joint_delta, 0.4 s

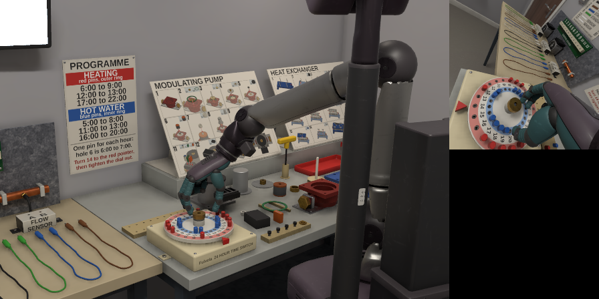R joints -43 0 -4 116 38 40 -66, 312 313 86, 0 0 -100, 18 98 0, 45, tips 15 18 124, 24 79 126, 6 76 125, -10 40 66, -21 39 60. Torso joints 534. Base. Camera -823 703 585, 89 -35 -28, -36 -93 1

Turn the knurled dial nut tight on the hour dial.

R460524532475462461589498t500500500i499496500m500499500r500501500l499500500 B500500500
